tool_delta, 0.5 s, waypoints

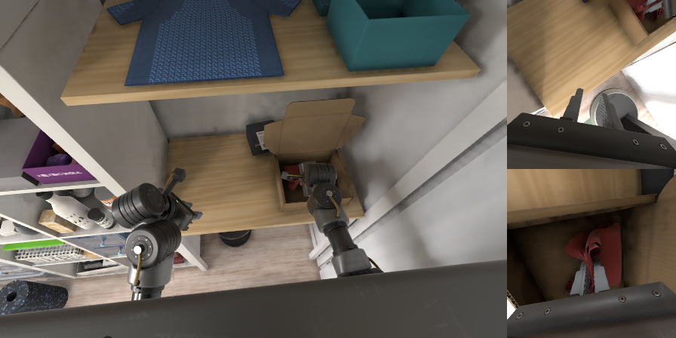R 183 778 434, -2 90 43, -15 -42 89, 10. L -170 635 257, 28 91 32, 76 0 -65, 32. Base. Head -6 57. Camera 824, 0 85 53, 100 0 0

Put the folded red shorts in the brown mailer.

R497495500500500500496 L500500500 B500500500 E499500
